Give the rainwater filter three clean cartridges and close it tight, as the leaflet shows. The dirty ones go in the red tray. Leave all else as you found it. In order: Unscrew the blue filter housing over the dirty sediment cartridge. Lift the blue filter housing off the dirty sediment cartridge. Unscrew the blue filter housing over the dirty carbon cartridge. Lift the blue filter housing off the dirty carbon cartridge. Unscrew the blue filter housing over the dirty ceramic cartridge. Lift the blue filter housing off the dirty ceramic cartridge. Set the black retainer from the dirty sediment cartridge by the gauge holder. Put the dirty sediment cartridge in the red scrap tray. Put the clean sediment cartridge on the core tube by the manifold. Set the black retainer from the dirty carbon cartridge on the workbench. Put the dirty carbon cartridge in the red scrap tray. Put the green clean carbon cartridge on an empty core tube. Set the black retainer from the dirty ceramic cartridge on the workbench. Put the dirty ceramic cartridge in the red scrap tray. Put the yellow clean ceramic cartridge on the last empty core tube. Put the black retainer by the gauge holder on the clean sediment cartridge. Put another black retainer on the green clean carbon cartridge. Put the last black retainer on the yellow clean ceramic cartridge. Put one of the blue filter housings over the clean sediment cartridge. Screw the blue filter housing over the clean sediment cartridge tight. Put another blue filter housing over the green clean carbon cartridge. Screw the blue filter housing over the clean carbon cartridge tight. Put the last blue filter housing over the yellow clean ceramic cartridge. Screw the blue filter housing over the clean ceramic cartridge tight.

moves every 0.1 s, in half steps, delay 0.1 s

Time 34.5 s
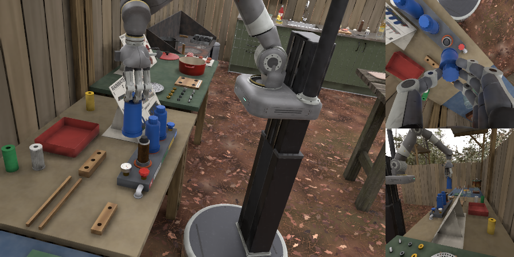C529 R458611500500600500532500405036t500471676i530522677m500531679r470522677e528501552

R455564444500590502500
R453564446500592502500
R451566446500594502500
R451568444498596504500
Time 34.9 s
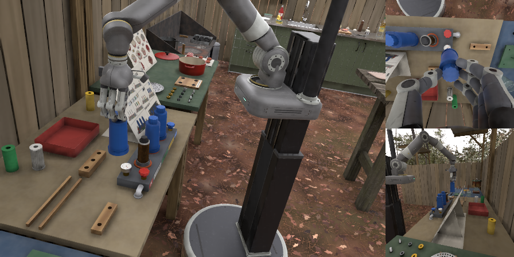C529 R447627486501600501454501411036t500471676i530522677m500531679r470522677e517514538

R449570442498598504500
R449572442500600502500
R455578450500600502500
R464582459498594504500
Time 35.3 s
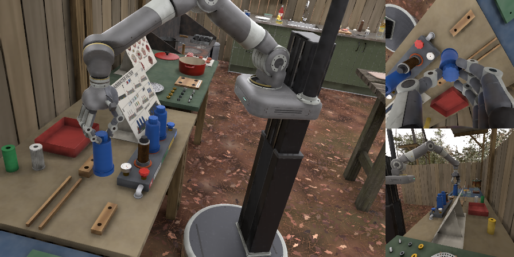C529 R437641475502600501408502460036t500471676i530522677m500531679r470522677e510532522

R476572474498574504500
R485554487498552502500
R493528495498526502500
R498508500
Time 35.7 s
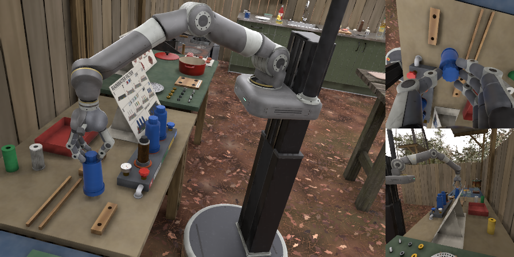C529 R432655470501600500401501510036t500471676i530522677m500531679r470522677e508543516

hold
hold
R500514502500500502500
R500528502
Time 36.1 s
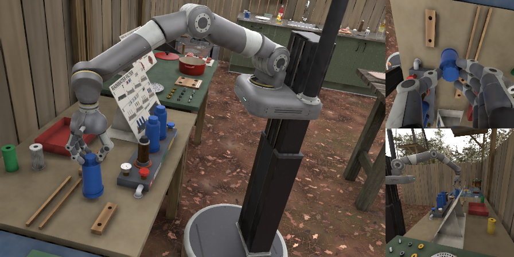C529 R432656470500600500401500511036t500471676i530522677m500531679r470522677e508543516

R500528500
R498516500e492512505
R500506502
hold
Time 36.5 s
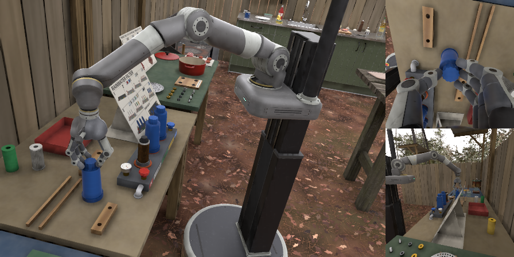C529 R432661470500600500401500511036t500471676i530522677m500531679r470522677e507546517

R500502502
hold
Rt500506498m500490497
Rt500502499m500497499
Rt500499500i500501500m500501500r500501500
Rt500498500i500502500m500502500r500502500
R500496500t500497500i500504500m500503500r500504500
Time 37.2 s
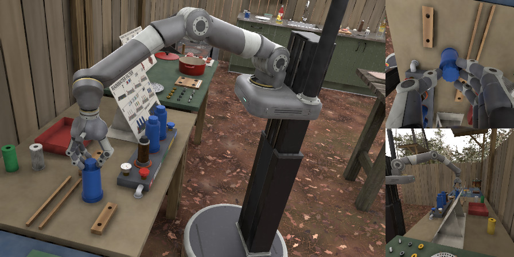C529 R432661470499600500401499511039t500470676i530522677m500532679r470522677e507546517

R500472500t500495500i500505500m500504500r500505500
R500442502500506500500t500487500i500515501m500510499r500515501
R507424511500532500500t500487500i500515501m500508499r500515501
R516424525500564500500t500491500i500513501r500513501
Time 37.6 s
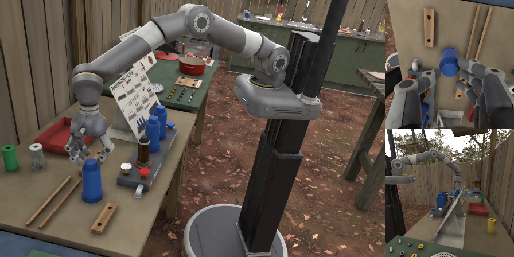C529 R432652470499600500401499516052t500463676i530531677m500539679r470531677e509538518

R528446544500582498500m500501500
R538472563500592498500
R542488573500594500500
R544492572500594500500
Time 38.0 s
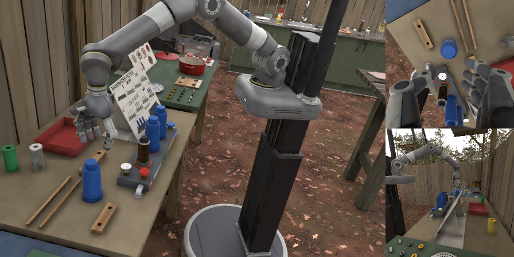C529 R439643482499600500432500573061t500457676i530541678m500542678r470541678e517523521

R546494572500596498500i500501500
R545494574500596498500
R543494575500594500500
R545494574502594500500
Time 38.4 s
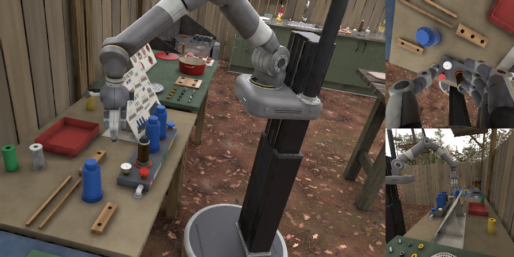C529 R449641498499600499499501600061t500457676i530541678m500541678r470541678e526512522

R544494572502596498500
R544496572500594498500e531470505
R545496574500594498500e529472508
R545494574502594498500e530476501
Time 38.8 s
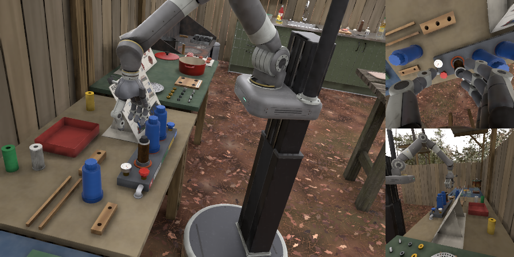C529 R459640515500600499567501574061t500457676i530541678m500541678r470541678e534504524

R544494572502594500500
R544496572502594500500
R542498573502592498500
R540498569500588498500
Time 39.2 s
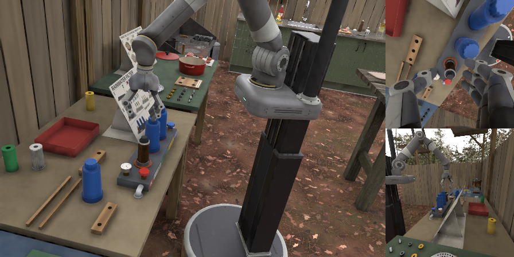C529 R469639531499600500600501509061t500457676i530541678m500541678r470541678e540500523

R533502557500572500500e513498485
R526502542502552500500e510508471
R514502521502526498500e504508476
hold
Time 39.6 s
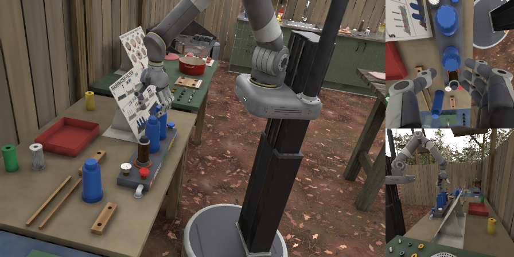C529 R476639543499600500592501460061t500457676i530541678m500541678r470541678e542500520

hold
R500500502500500500500
hold
hold
